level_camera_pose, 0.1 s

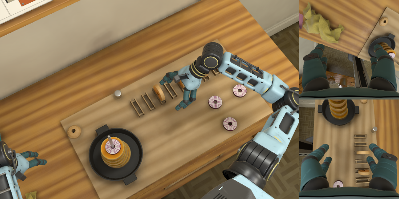R 67 1209 531, -52 83 -22, -48 -7 87, 94, tips 19 -55 131, 19 55 131, -19 55 131, -19 -55 131. L -399 1115 223, 0 100 0, 62 0 78, 112, tips 19 66 131, 19 -66 131, -19 -66 131, -19 66 131. Base. Camera 1408, -2 92 39, 100 2 0
R517802383448583478452493587094t500500500i500500500m500500500r500500500 L400779306500600500562500578112t500500500i500500500m500500500r500500500 B500500500

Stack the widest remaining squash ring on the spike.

R531805396460591489452490587094
